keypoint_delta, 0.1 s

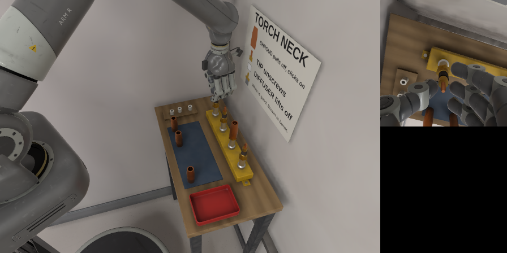R 84 593 742, 0 100 0, 49 0 -87, 16, tips 0 -20 176, 30 19 178, 0 19 178, -30 18 178. Base. Camera 1611, -2 73 69, 100 3 0

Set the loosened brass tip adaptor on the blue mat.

R500500501516501499483500499t500501500i500500500m500500500r500500500 B500500500
